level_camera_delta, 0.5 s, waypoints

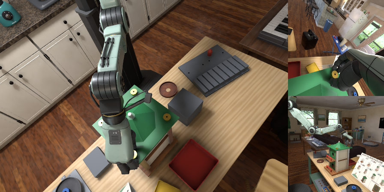R -141 574 126, 0 100 0, -3 0 -100, 30, tips 19 31 149, 31 80 150, 8 80 149, -13 49 77. Base. Camera 915, -15 85 51, 98 18 0

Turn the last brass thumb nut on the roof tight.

R500501500500491499501t499501500i500501500m500500500r500499501 B500500500
